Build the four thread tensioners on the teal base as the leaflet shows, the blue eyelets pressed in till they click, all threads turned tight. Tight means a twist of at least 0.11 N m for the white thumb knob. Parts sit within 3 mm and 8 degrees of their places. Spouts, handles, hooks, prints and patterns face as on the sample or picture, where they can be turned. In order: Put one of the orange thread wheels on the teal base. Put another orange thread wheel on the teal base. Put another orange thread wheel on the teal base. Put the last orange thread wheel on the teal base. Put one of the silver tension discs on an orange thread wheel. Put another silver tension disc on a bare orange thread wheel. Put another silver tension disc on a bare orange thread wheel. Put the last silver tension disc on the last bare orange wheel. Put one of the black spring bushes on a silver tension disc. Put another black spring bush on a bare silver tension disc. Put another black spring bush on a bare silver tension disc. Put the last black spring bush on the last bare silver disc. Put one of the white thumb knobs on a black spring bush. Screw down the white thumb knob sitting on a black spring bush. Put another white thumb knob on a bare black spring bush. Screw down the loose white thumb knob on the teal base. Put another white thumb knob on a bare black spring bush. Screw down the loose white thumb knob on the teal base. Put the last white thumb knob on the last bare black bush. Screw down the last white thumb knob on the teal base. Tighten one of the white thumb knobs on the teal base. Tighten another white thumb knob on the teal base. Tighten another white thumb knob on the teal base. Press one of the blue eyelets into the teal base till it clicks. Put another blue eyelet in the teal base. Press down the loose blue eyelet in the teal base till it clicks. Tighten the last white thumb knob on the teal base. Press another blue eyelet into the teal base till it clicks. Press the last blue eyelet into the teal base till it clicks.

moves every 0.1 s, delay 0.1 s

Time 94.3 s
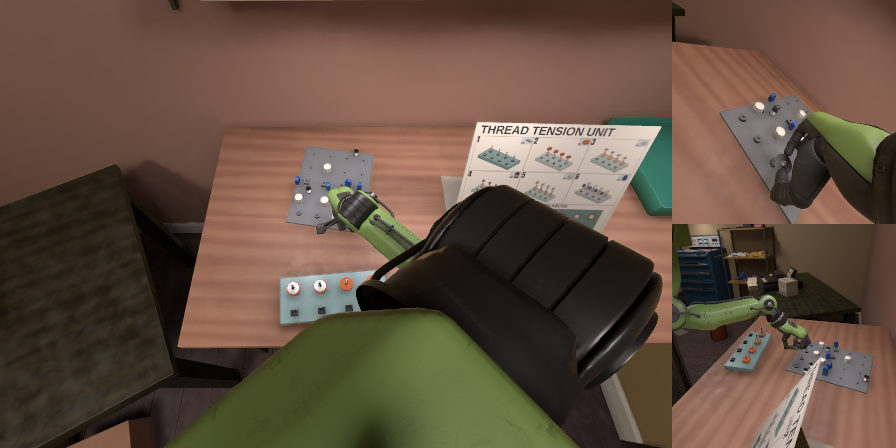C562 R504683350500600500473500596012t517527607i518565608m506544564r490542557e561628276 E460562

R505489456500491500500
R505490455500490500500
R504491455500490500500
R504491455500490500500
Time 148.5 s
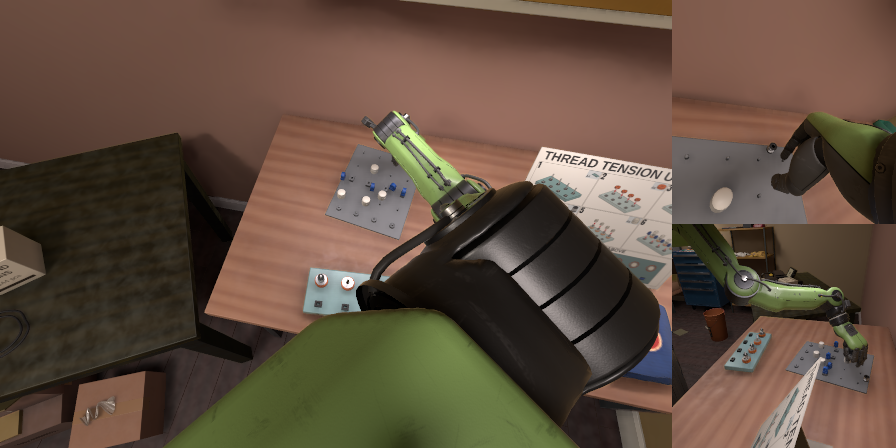C562 R554681403498600502578501563014t515527625i515567625m507544574r490540566e554611318 E460562

R509505511501495500500
R504504503
R502502500500498500500
hold
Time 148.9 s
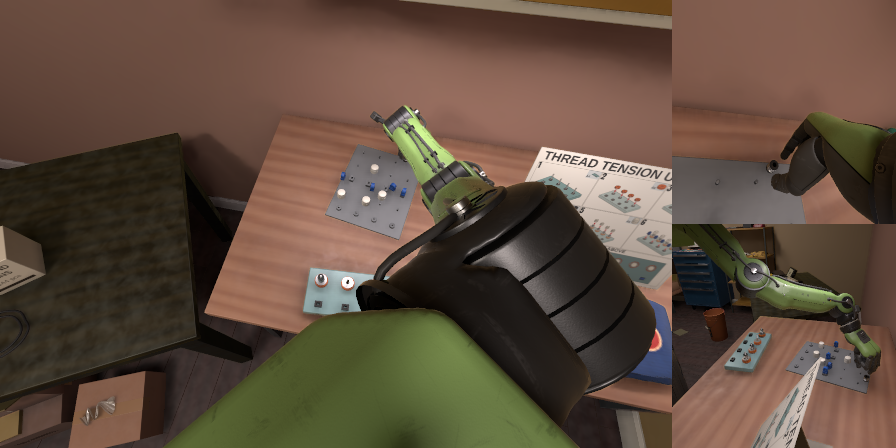C562 R557683408497600503575500567014t515527625i515567625m507544574r490540566e552609321 E460562

hold
R502504504500496500500
R504509508500493500500
R503512506500492500500
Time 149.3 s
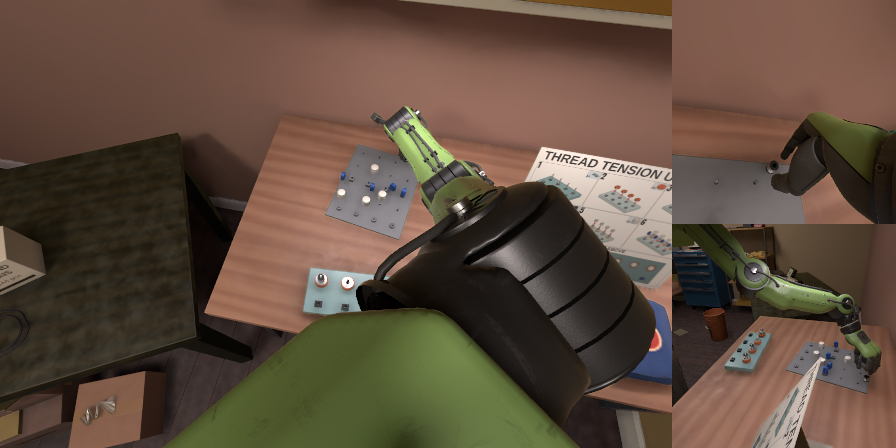C562 R558685409498600502572500570014t515527625i515567625m507544574r490540566e550608323 E460562

R501512502501493500500
R500510500501494500500
R500507500500496500500
R500505500500497500500
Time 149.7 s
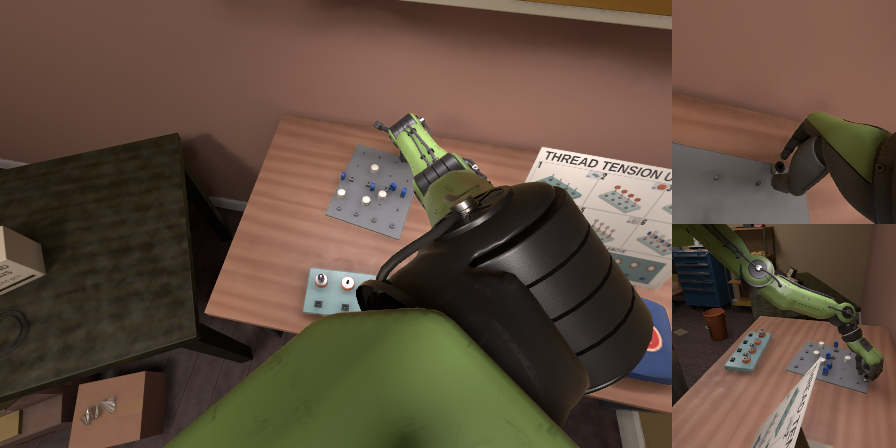C562 R559690410497600503564500577014t515527625i515567625m507544574r490540566e547607324 E460562

R500503500500498500500
hold
R500500500
hold
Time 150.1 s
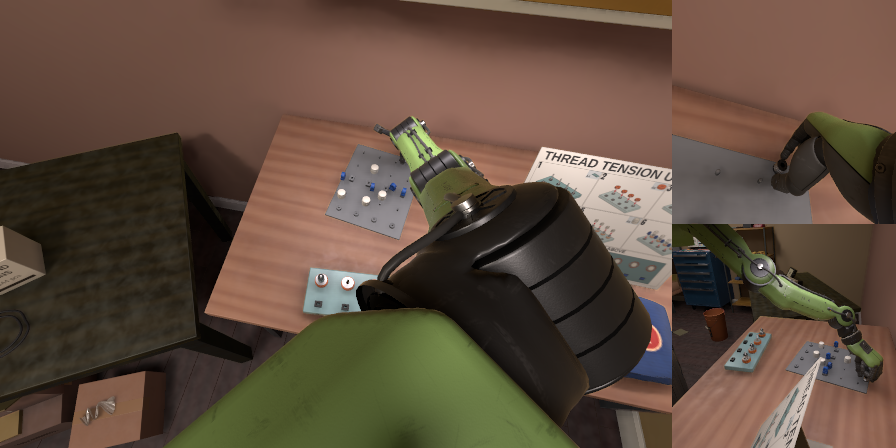C562 R559691410497600502562500578014t515527625i515567625m507544574r490540566e547607325 E460562

hold
Rt500505500i500496500
Rt500506500
Ri500495500
Rt500505500i500495500
